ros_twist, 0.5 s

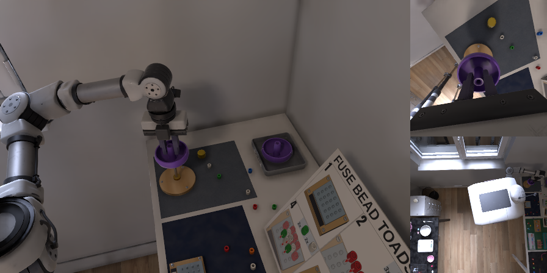R 602 205 141, 0 0 -100, 90 -44 0, 21. Base. Camera 501 -424 764, 23 70 -68, 92 -38 -8

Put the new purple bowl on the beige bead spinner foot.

twist: {linear: {x: 0.000, y: 0.002, z: -0.008}, angular: {x: 0.00, y: 0.00, z: 0.00}}
gripper: {position: 0.015}
cmd_vel: {linear: {x: 0.000, y: 0.000}, angular: {z: 0.000}}
